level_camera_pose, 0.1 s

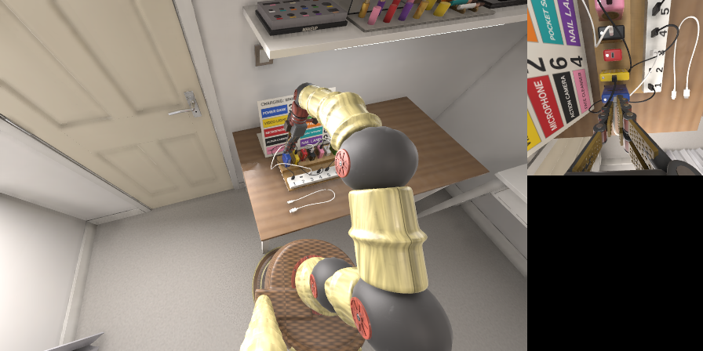R 117 660 540, -12 99 -4, 26 0 -97, 7. Base. Camera 814, 0 86 51, 100 0 0
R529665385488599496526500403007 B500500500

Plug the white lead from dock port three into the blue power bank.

R529666385488599496526499403027
